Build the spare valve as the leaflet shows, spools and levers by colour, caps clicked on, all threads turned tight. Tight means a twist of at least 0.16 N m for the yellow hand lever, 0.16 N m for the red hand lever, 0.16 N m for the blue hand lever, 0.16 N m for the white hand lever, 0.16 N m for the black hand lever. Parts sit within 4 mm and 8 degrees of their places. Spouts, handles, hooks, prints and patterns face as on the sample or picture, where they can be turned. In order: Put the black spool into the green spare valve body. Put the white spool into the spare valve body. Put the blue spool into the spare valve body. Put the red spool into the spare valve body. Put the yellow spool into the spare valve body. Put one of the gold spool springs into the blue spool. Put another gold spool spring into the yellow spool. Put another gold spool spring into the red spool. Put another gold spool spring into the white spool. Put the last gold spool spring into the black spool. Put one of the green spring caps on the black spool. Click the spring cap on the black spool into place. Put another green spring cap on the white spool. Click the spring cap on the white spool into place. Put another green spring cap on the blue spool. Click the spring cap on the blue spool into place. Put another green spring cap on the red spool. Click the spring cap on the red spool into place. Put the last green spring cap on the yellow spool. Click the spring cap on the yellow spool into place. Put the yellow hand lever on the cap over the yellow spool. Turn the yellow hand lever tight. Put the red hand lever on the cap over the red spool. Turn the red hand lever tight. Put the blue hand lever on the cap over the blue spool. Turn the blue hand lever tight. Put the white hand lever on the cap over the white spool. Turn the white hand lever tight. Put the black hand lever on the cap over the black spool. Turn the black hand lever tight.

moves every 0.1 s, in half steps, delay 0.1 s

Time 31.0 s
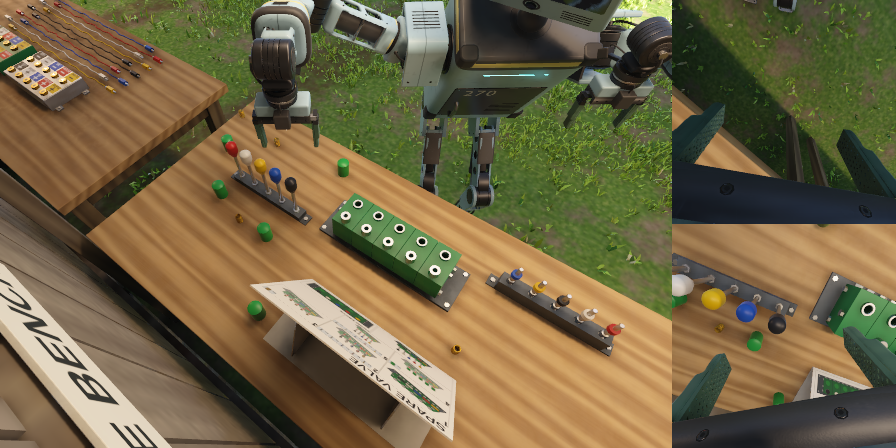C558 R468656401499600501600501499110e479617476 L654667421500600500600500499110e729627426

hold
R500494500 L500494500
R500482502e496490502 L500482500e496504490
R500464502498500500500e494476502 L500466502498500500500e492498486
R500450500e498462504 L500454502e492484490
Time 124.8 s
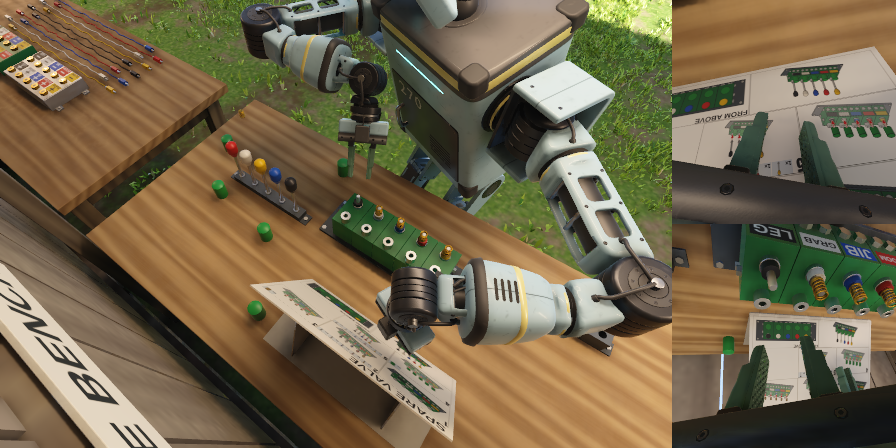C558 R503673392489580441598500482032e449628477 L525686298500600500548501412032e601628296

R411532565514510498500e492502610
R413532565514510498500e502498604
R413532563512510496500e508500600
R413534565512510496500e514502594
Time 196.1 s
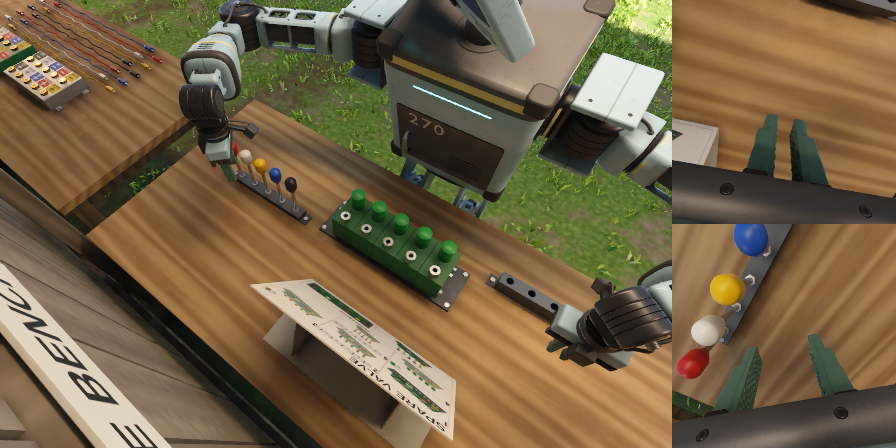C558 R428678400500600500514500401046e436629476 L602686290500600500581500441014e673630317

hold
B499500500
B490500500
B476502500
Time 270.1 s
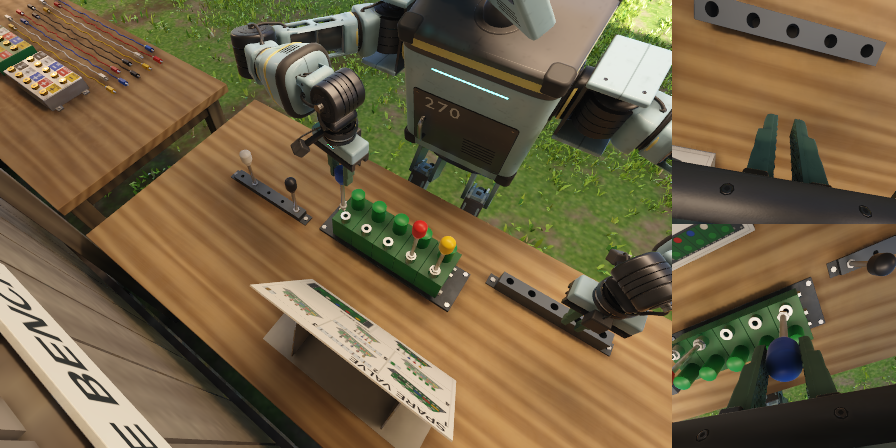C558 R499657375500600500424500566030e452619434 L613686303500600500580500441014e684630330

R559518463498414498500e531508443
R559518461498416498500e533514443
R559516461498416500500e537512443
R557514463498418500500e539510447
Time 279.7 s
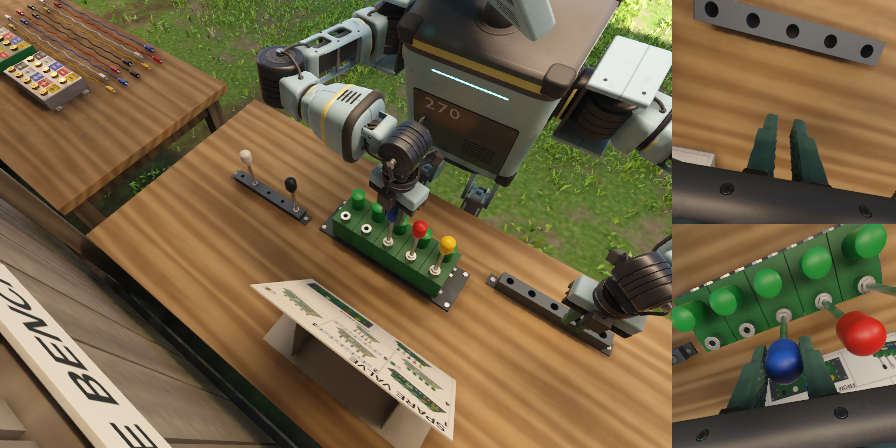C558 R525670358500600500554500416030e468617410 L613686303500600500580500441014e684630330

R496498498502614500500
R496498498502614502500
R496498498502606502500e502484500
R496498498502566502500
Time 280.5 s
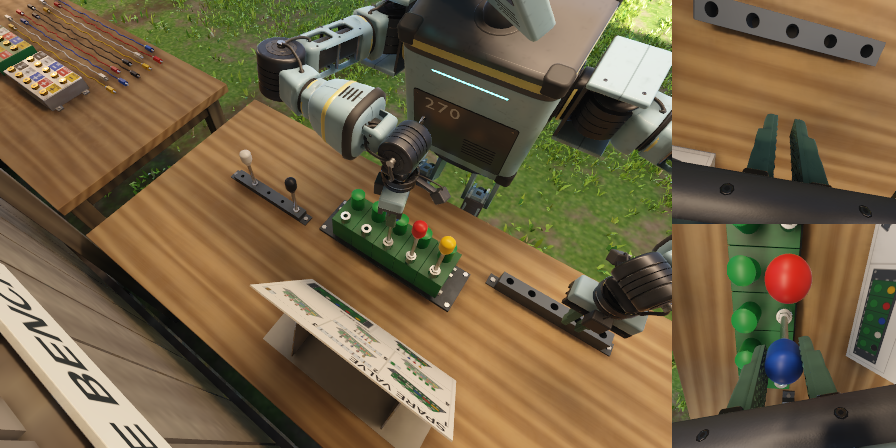C558 R525670358500600499464499407030e468614411 L613686303500600500580500441014e684631330

R496498500502452500500
R496498500500408500500
R500502500500388500500e500510498
R502500500500384500500
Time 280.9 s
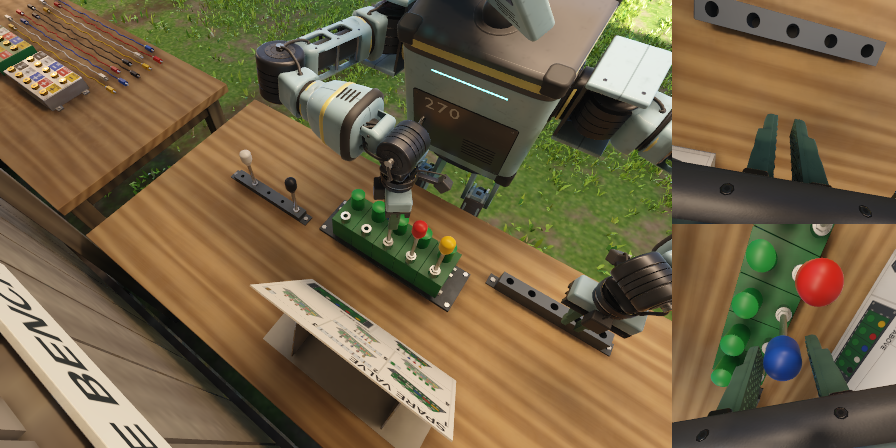C558 R525670358500600500520500402042e468616411 L613686303500600500580500441014e684630330

R502500500500386500500
R500502500498384500500e500510500
R500500500498384500500
R500500500498384500500
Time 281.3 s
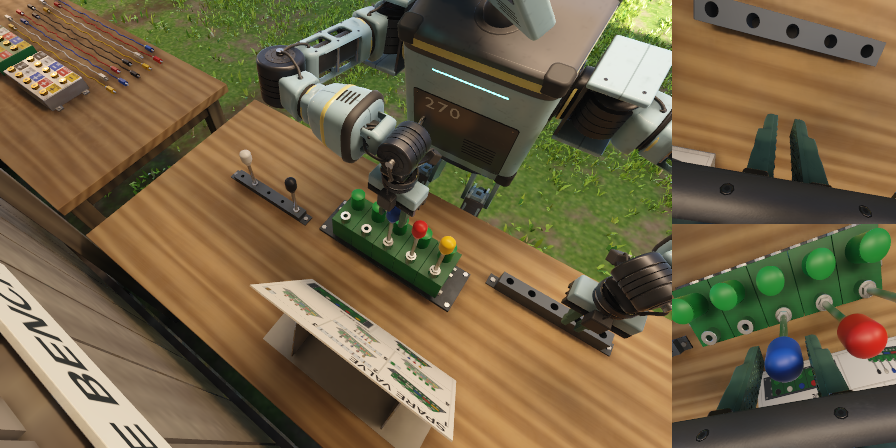C558 R525670358500600500582500443042e468618410 L613686303500600500580500441014e684630330

R500502500500384500500e500510498
R500498500500384500500
R500498500498384500500
R500502500498384500500e498506500
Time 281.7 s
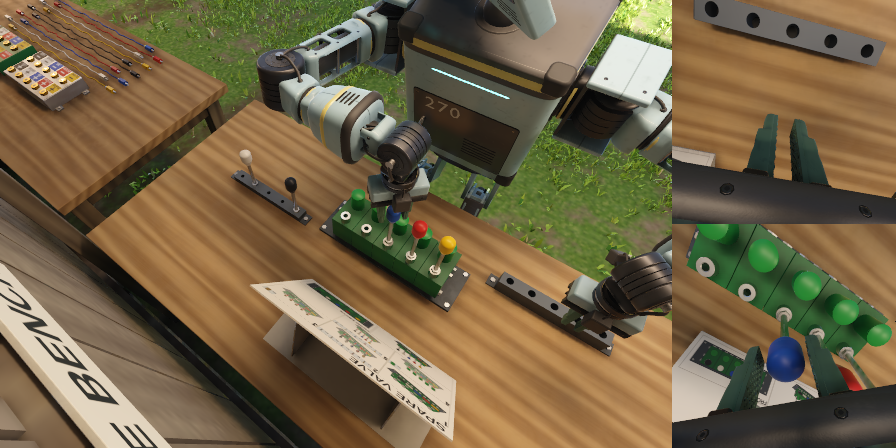C558 R525670358500600500596500526042e468620410 L613686303500600500580500441014e684630330

R500502500500386500500
R500500500500384500500
R500498500498384500500e500504500
R500500500498386498500
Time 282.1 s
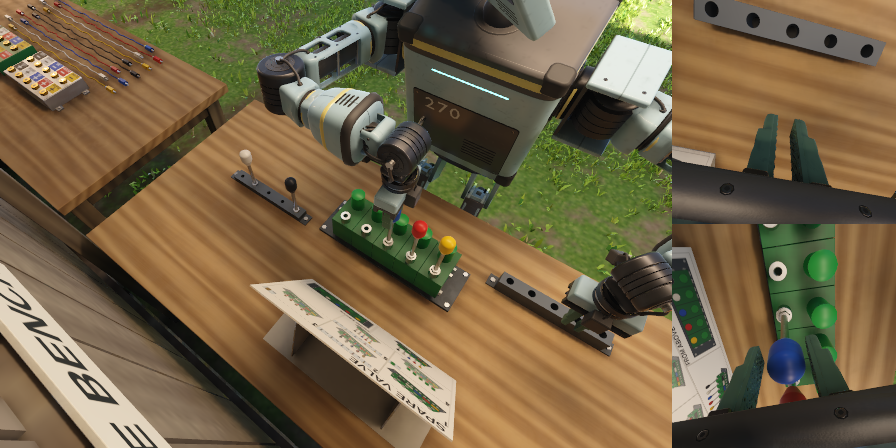C558 R525670358500600500533500595042e468622410 L613686303500600500580500441014e684630330

R500500500498384500500
R500500500498386500500e500504500
R500500500498384500500
R500500500500384500500
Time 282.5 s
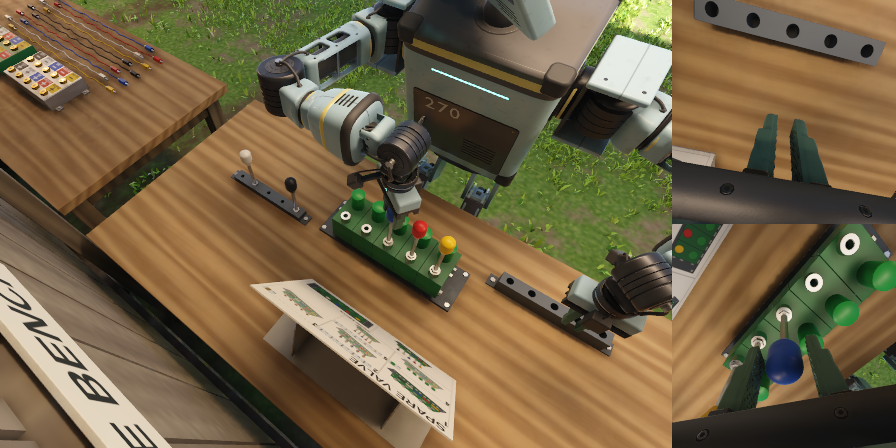C558 R525670358500600500459500591042e468623410 L613686303500600500580500441014e684630330

R500502500500384500500e500504498
R500500500498384500500
R500500500498384500500
R500498500498400498460
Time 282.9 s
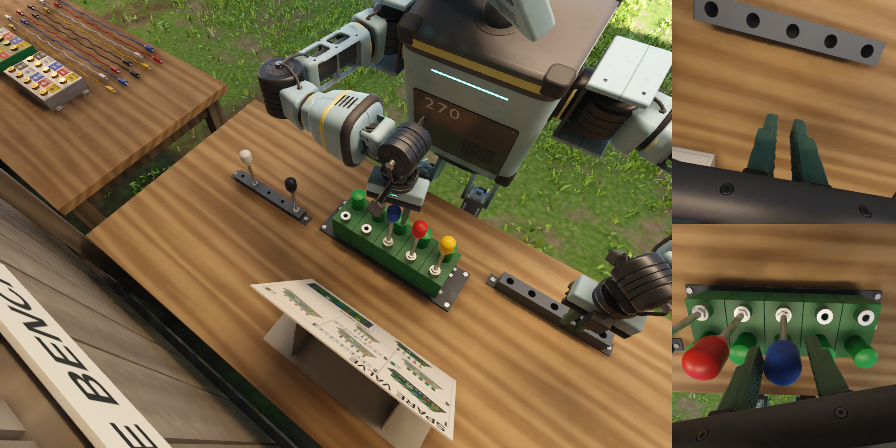C558 R525670358499600500401499516042e468625409 L613686303500600500580500441014e684631330

R500500500500482500460e500498502
R500500500502566500467
R498500500502606500500
R498500500502614502500e500492500
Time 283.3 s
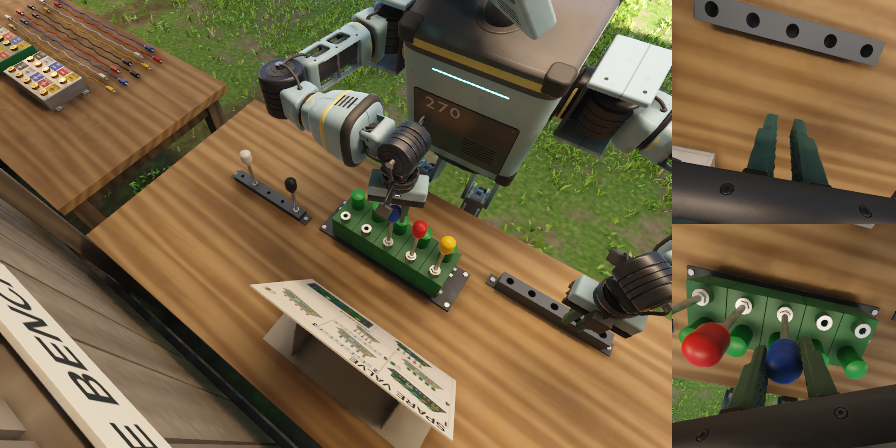C558 R525670358500600500405500530030e468625410 L613686303500600500580500441014e684630330

R498500500502614502500
R498500500502614502500
R498500500502612502500e500490500
R498500500504614502500
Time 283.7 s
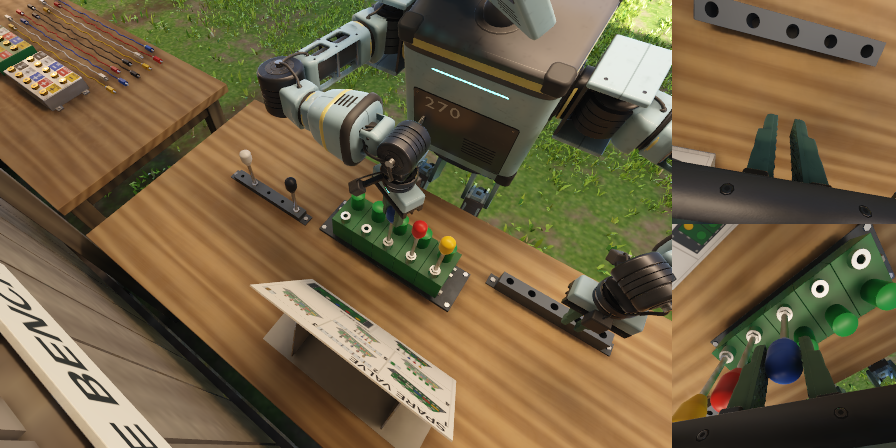C558 R525670358500600499471501596030e468623410 L613686303500600500580500441014e684630330

R498500500504612500500
R498500500504614500500e502490498
R498500500504614500500
R498500498504614500500
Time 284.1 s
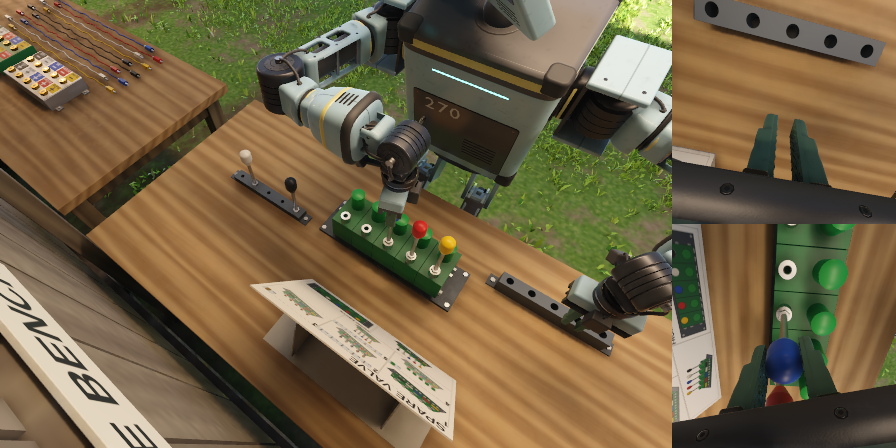C558 R525670358500600499553501585030e468622410 L613686303500600500580500441014e684630330

R498500498504612500500
R498500498504614500500e502490500
R498500498502616498500
R498500498502614498500
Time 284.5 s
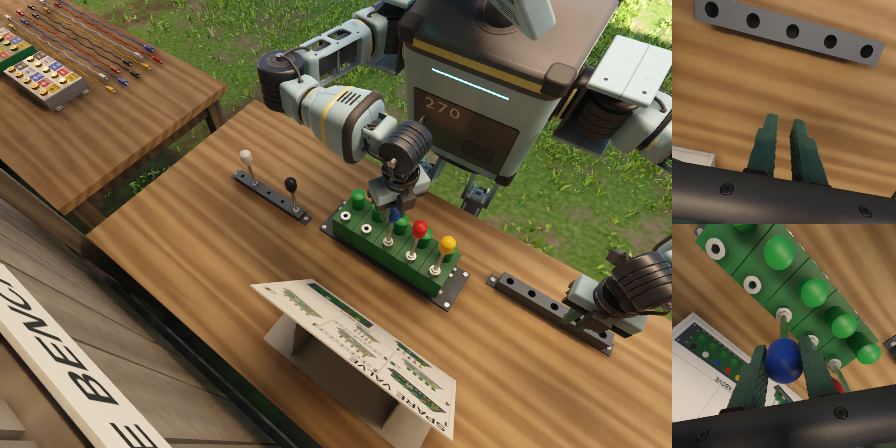C558 R525670358499600500599501516030e468620410 L613686303500600500580500441014e684630330

R498500498502614498500e500490502
R498500498502614498500
R498500498500612500500
R496500498500614500500
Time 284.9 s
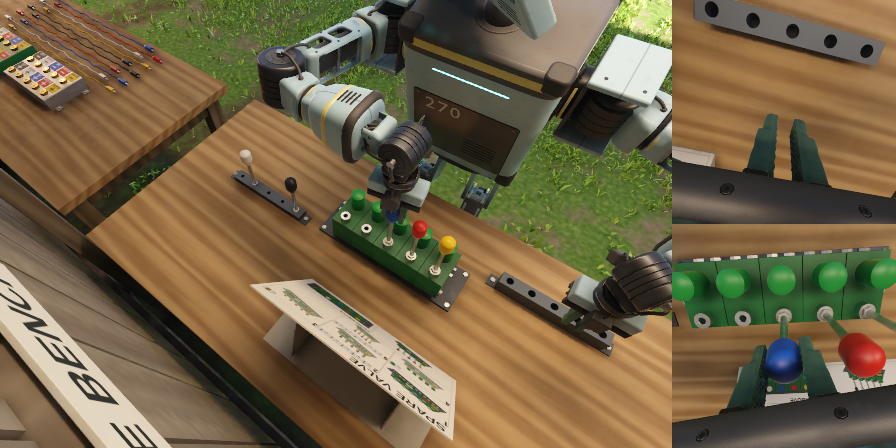C558 R525670358500600500584500445030e468619410 L613686303500600500580500441014e684630330

R496500498500614500500e500486502
R496500498502614500500
R496500498502614500500
R496500498502606502500
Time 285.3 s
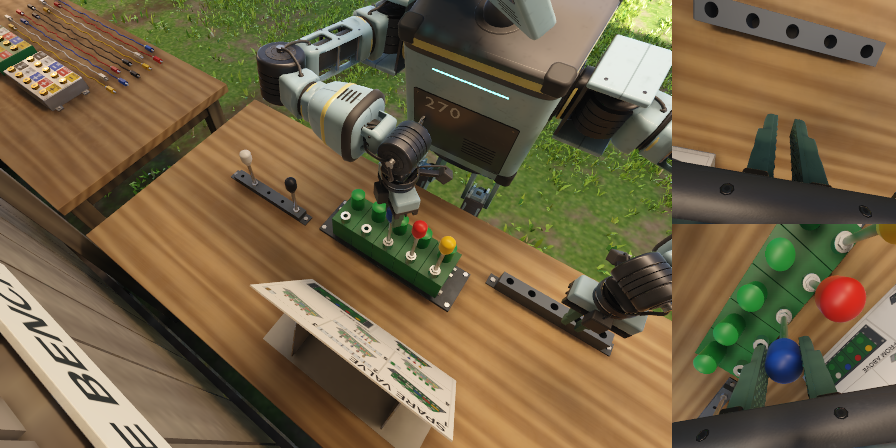C558 R525670358501600499503499400030e468617411 L613686303500600500580500441014e684630330

R496500498502566502500e502488500
hold
R496500500502504500500
hold
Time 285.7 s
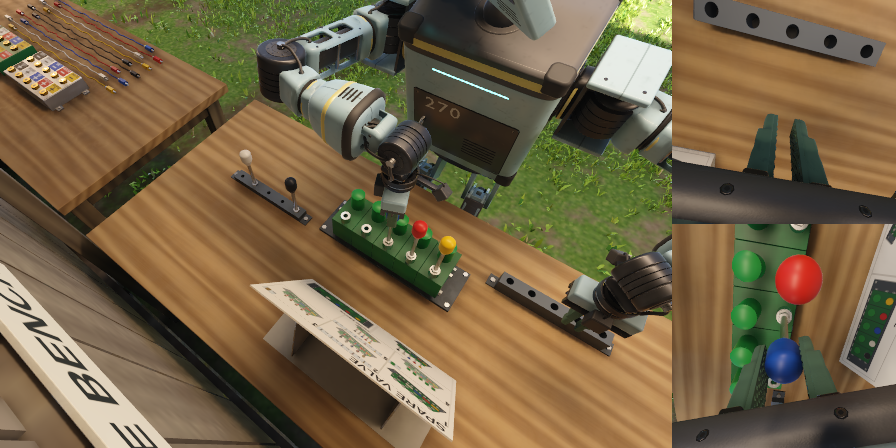C558 R525670358500600499474499403030e468615411 L613686303500600500580500441014e684630330

R496500498502492500512
R496500498502452500500
R498500500500408500500
R502500502500388500500e500508498
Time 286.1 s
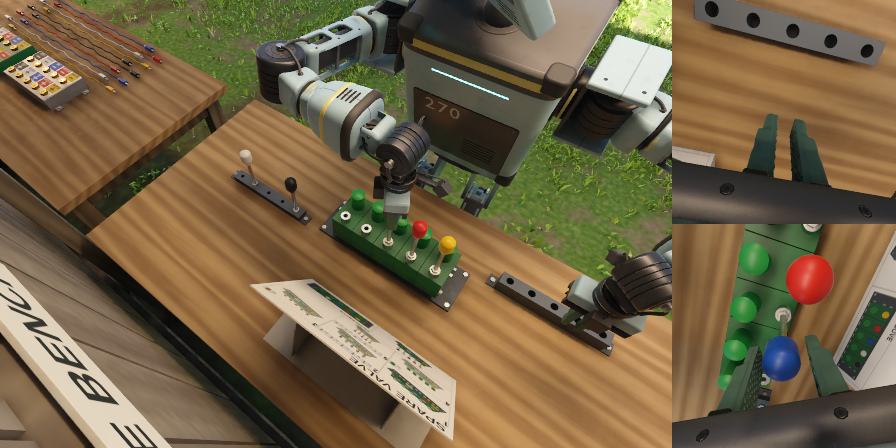C558 R525670358500600500508500400042e468617411 L613686303500600500580500441014e684630330

R502502502500384500500
R500500500498384500500
R500500498498386500500e500508500
R500500500498386500500
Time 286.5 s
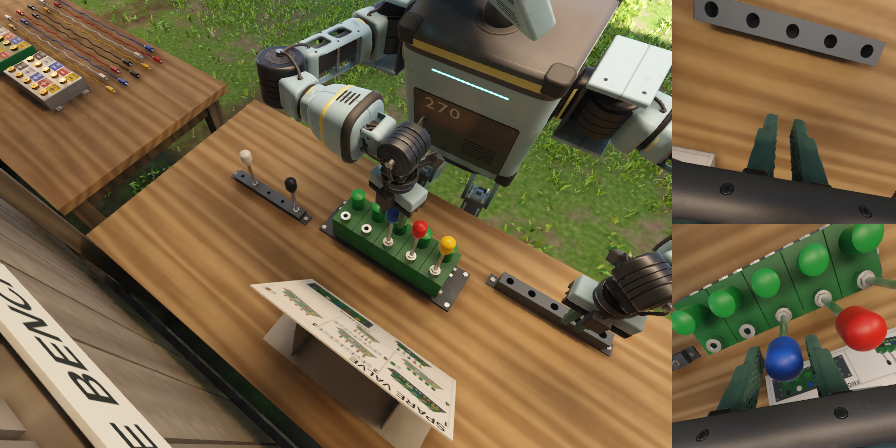C558 R525670358500600500575500433042e468619410 L613686303500600500580500441014e684630330

R500502500500384500500
R500502500500384500500e500508498
R500498500498386500500
R500500502498384500500
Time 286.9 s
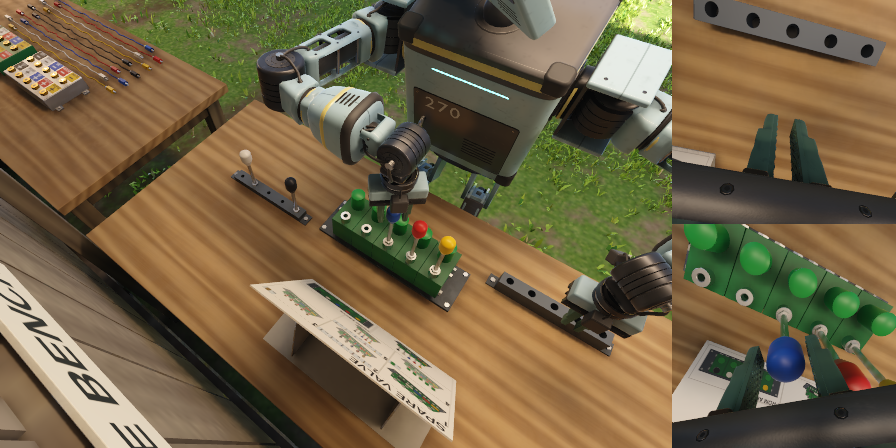C558 R525670358500600500599500514042e468620410 L613686303500600500580500441014e684630330

R500500500498386500500e500506500
R500500500500384500500
R500500500500384500500
R500502500498384500500e498506500
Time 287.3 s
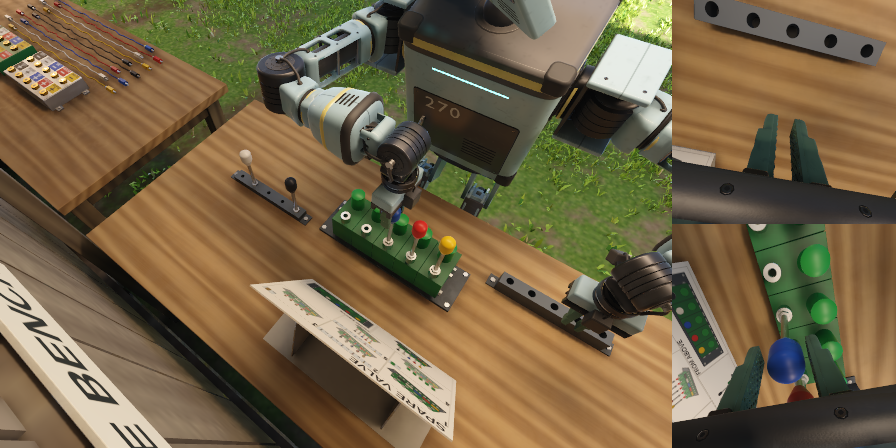C558 R525670358500600500553500585042e468622410 L613686303500600500580500441014e684630330

R500500500498386500500
R500500500498384500500
R500498500498384498500e500504500
R500500500500386500500
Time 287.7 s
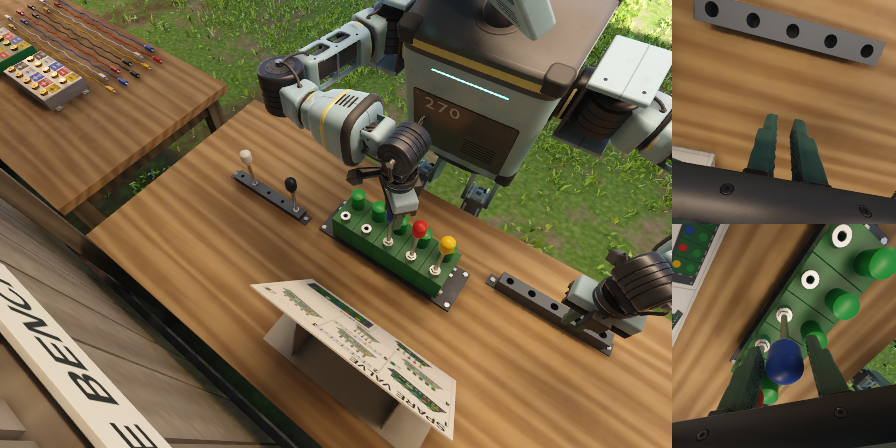C558 R525670358500600500470500595042e468624410 L613686303500600500580500441014e684630330

R500500500498384500500
R500502500498386500500e500504500
R500500500498386500500
R500498500500384500500
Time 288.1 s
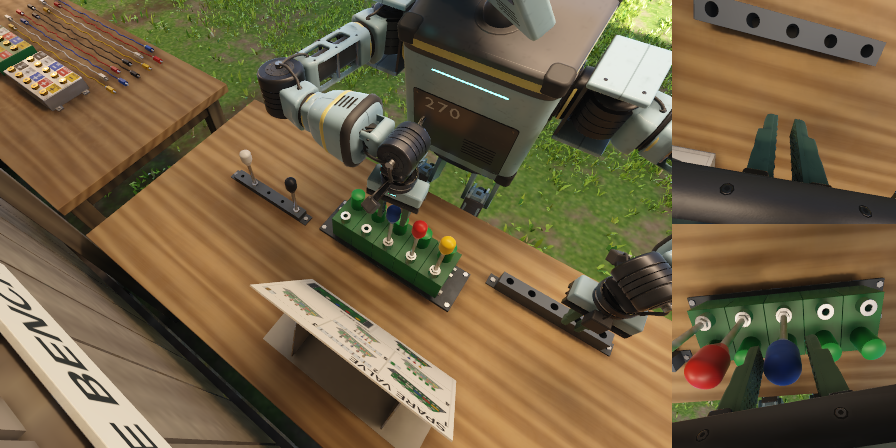C558 R525670358499600500404500529042e468625410 L613686303500600500580500441014e684630330

R500500500500400500460
R500502500500480500460e500498500
R500502500500566500465
R498500500502606500500
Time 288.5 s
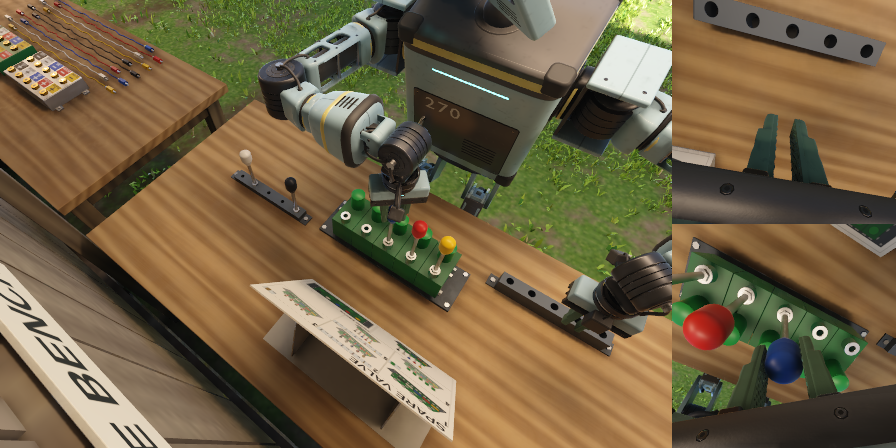C558 R525670358500600500401500512030e468625410 L613686303500600500580500441014e684630330

R498500500502614500500e500492500
R498500500502614502500
R498500500502614502500
R498500500502612502500
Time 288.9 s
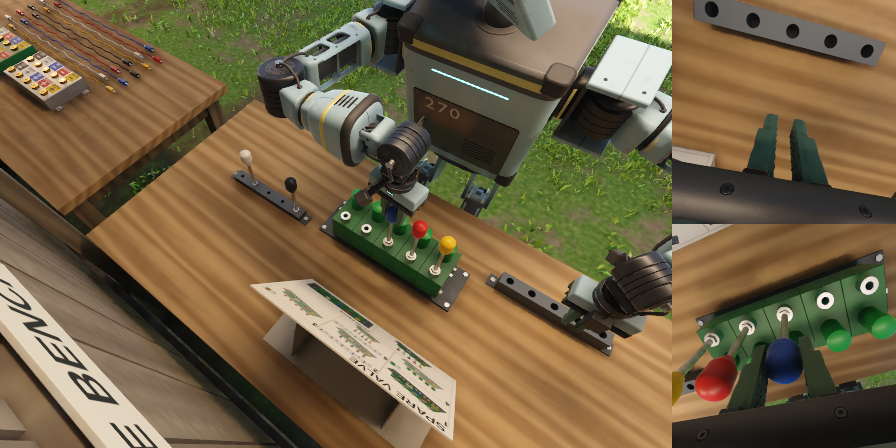C558 R525670358500600499444501583030e468624410 L613686303500600500580500441014e684630330

R498500500502612502500e502490500
R498500500504614500500
R498500500504614500500
R498500500504614500500e502490498
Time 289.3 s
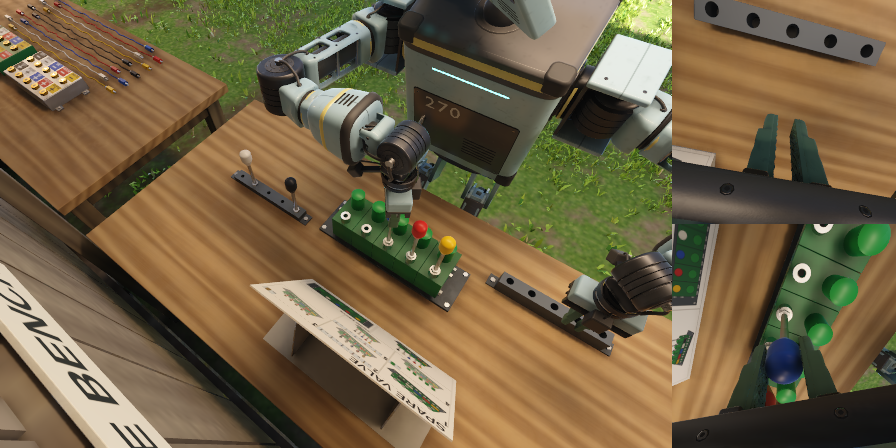C558 R525670358500600499514501599030e468623410 L613686303500600500580500441014e684630330

R498500500504612500500
R498500498504612500500
R498500498504614500500e502490498
R498500498504614498500
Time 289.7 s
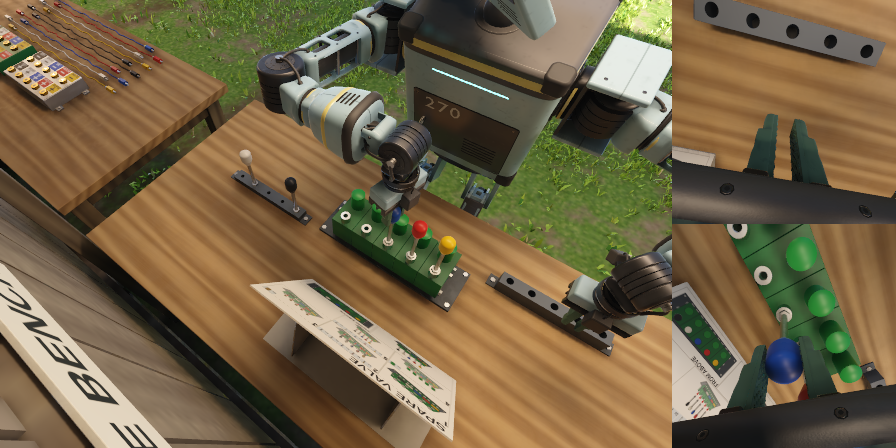C558 R525670358499600499589501545030e468621410 L613686303500600500580500441014e684630330

R498500498502612498500
R498500498502614498500e500492502
R498500498502614498500
R498500498500614498500
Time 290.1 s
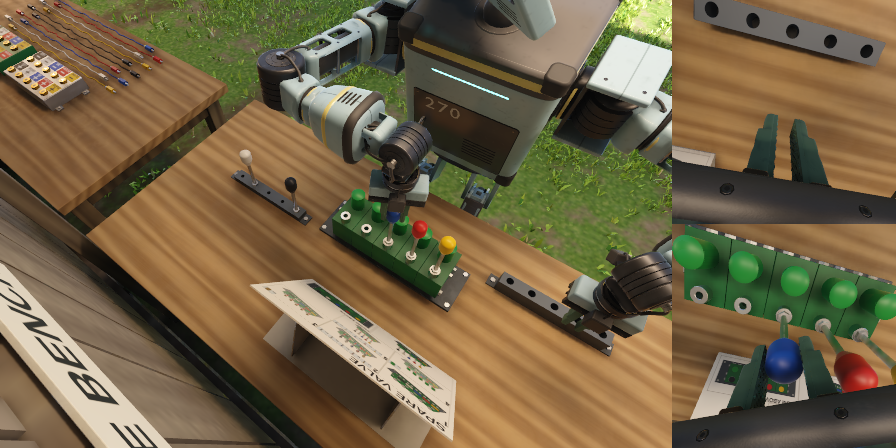C558 R525670358499600500596501473030e468620410 L613686303500600500580500441014e684630330

R498500498500614500500e498490502
R496500498500614500500
R496500498500614500500
R496500498502614500500e502486502
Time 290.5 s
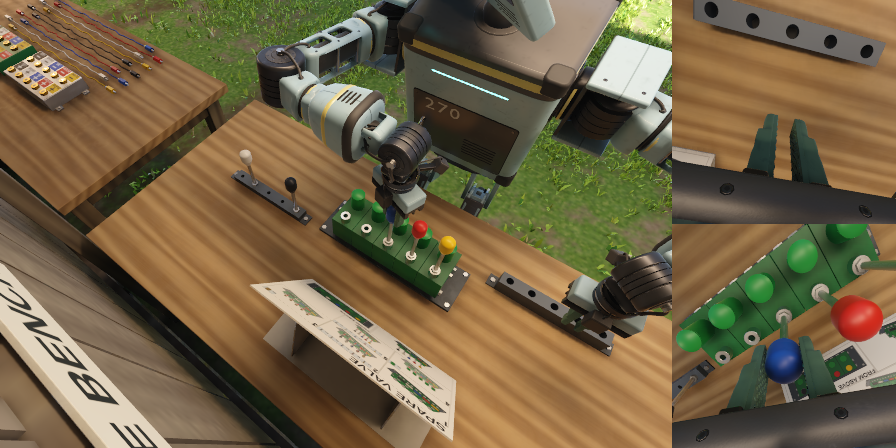C558 R525670358500600500534500406030e468618410 L613686303500600500580500441014e684631330

R496500498502606500500
R496500498502566500500
R496500498502524502500
hold
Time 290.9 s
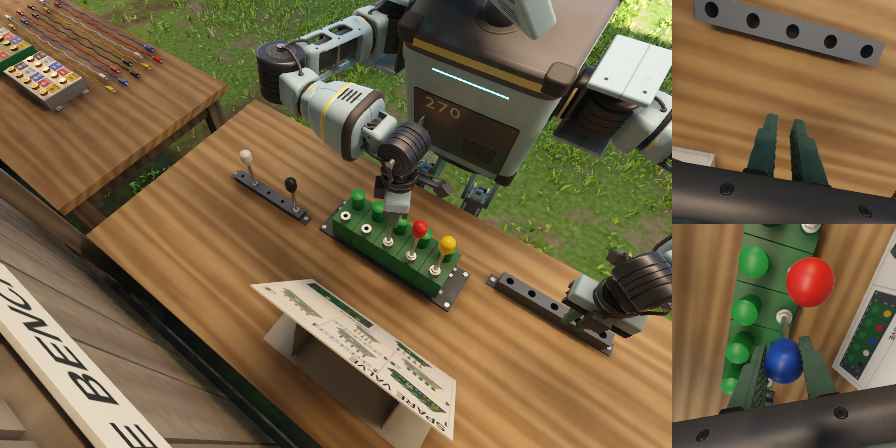C558 R525671358500600499483499401030e468616411 L613686303500600500580500441014e684630330

hold
R496500500500452500512
R496500500500402500500
R498500500500384500500e502508496
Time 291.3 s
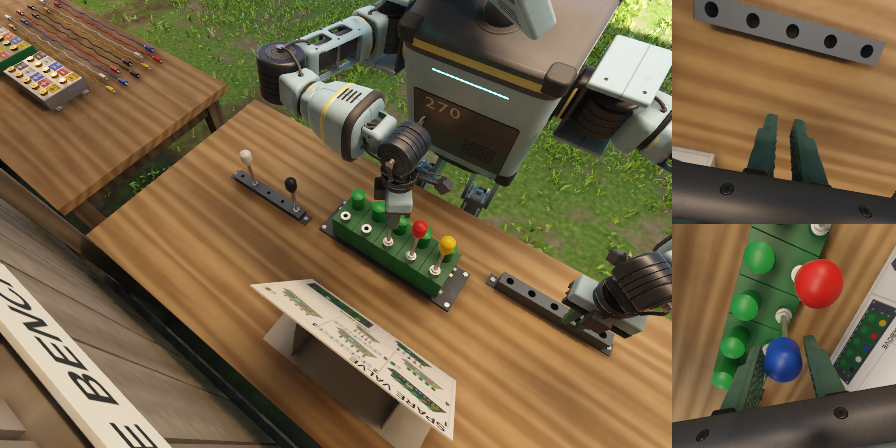C558 R525670358500600499507499400042e468617411 L613686303500600500580500441014e684630330

R502500500500384500500
R502500500500386500500
R500500500498386500500e500504500
R500500500498384500500
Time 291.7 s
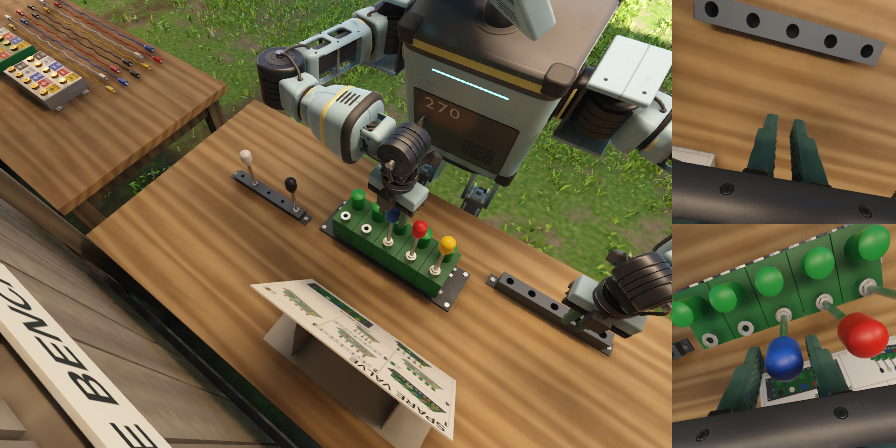C558 R525671358500600500587500450042e468619410 L613686303500600500580500441014e684630330

R500500500498386500500
R500502500500386500500
R500500500500386500500e500504498
R500500500498386500500
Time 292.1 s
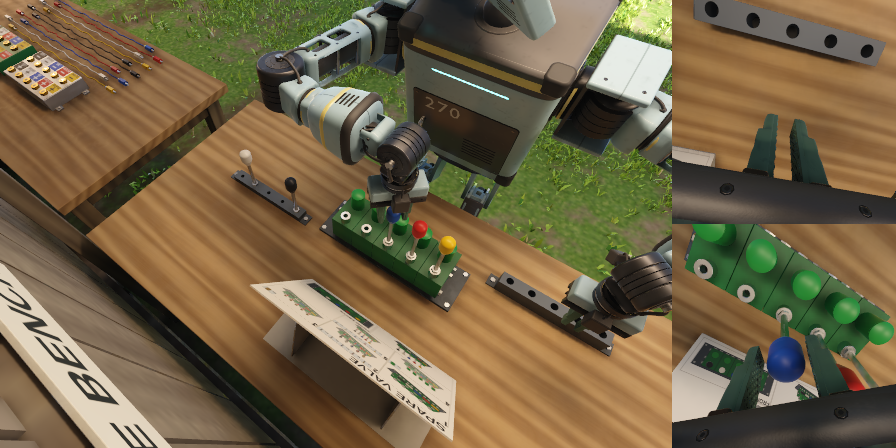C558 R525671358500600500594500533042e468621410 L613686303500600500580500441014e684630330

R500500500498384500500
R500500500498386500500
R500500500500384500500e500504500
R500500500500384500500
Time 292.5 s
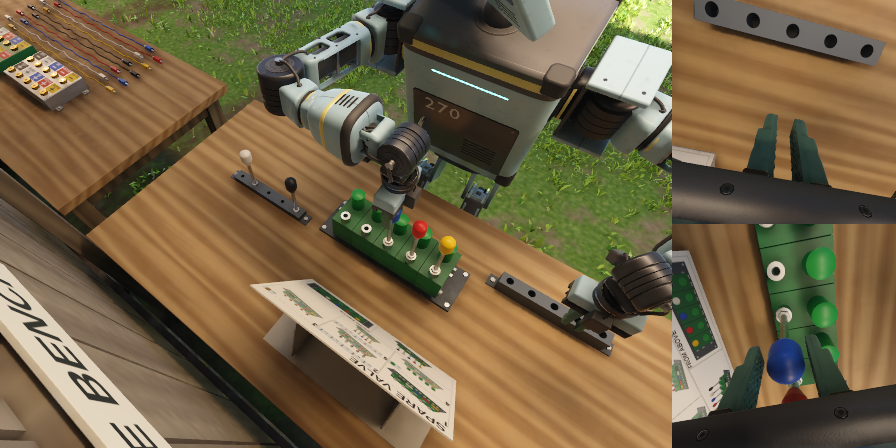C558 R525671358500600500535500593042e468623410 L613686303500600500580500441014e684630330

R500500500498386500500
R500502500498386500500e500504500
R500500500498384500500
R500500500498384500500
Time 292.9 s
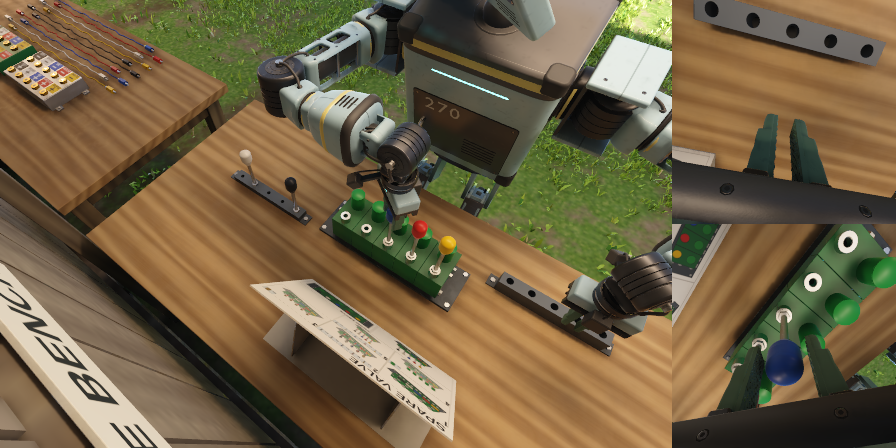C558 R525671358499600500462500593042e468624410 L613686303500600500580500441014e684630330

R500500500500386500500e500504500
R500500500500386498500
R500500500498384498500
R500500500498386500500e500502500
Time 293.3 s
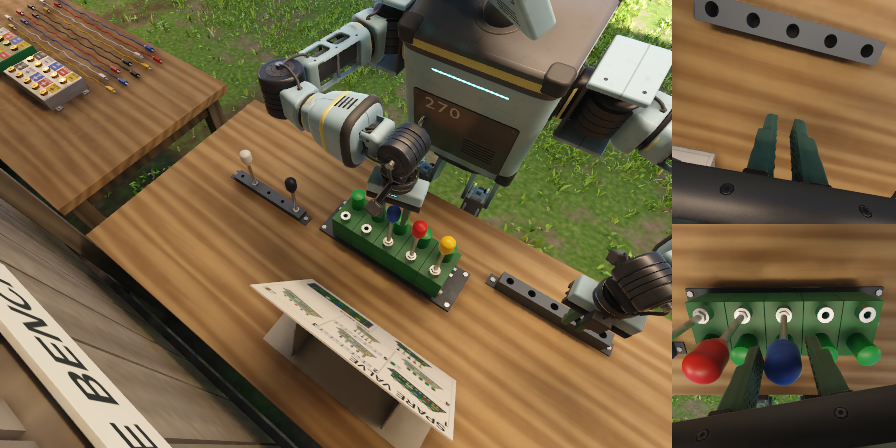C558 R525671358500600500405500531042e468625410 L613686303500600500580500441014e684630330

R500500500498400500460
R500500500500480500460
R500502500502566500465
R498500500502606502500e500492500
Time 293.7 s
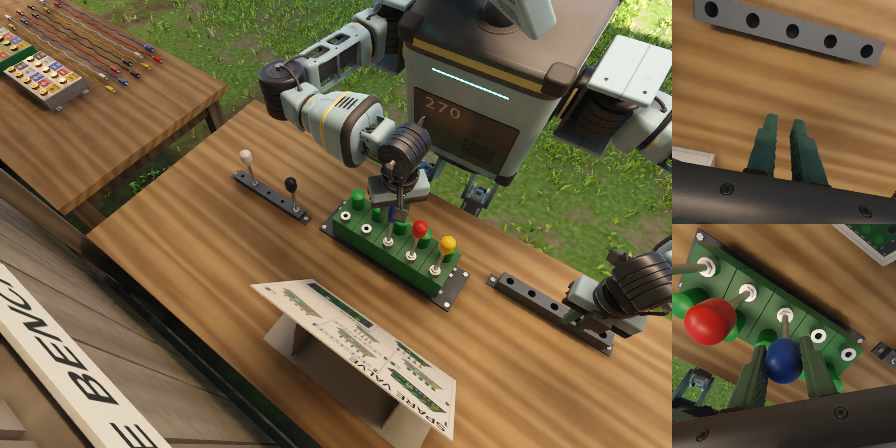C558 R525670358500600500400500493030e468626410 L613686303500600500580500441014e684630330

R498500500502612502500
R498500500502612502500
R498500500502614502500e500492500
R498500500502612502500
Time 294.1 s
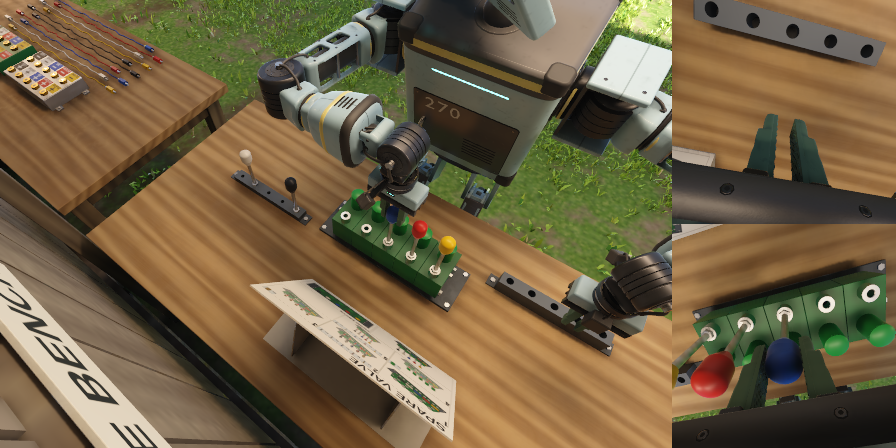C558 R525671358501600500428501570030e468625410 L613686303500600500580500441014e684630330

R498500500504612502500
R498500500504614502500e502490498
R498500500504614502500
R498500500504614500500
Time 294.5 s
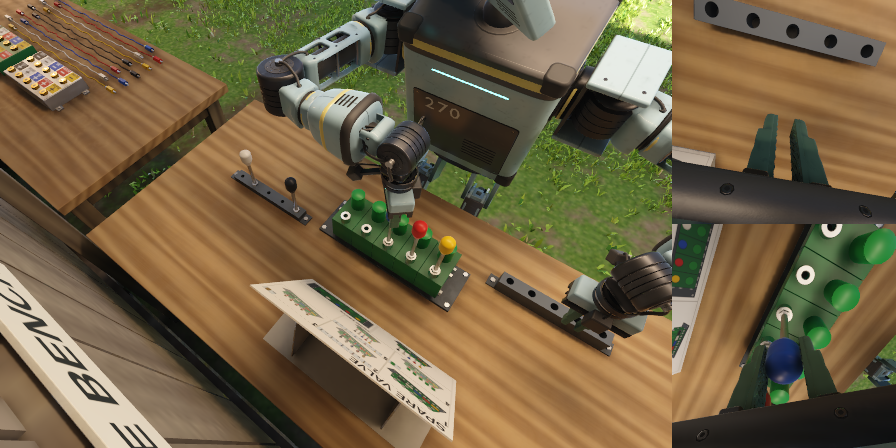C558 R525671358500600499505501600030e468624410 L613686303500600500580500441014e684630330

R498500500504614500500e502492498
R498500498504612500500
R498500498504610498500
R498500498504612498500e502492500
